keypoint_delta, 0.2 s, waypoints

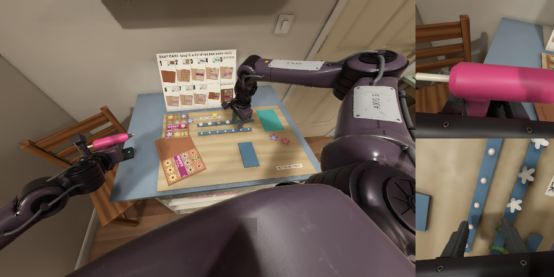R 152 541 478, 0 100 0, -46 0 89, 47. L -372 464 285, -29 55 78, 94 0 35, 47. Base. Head -23 55. Camera 600, 0 82 57, 100 0 0

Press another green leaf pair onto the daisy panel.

R522502519490500497509500505 L500500500496499498504499501 B500500500
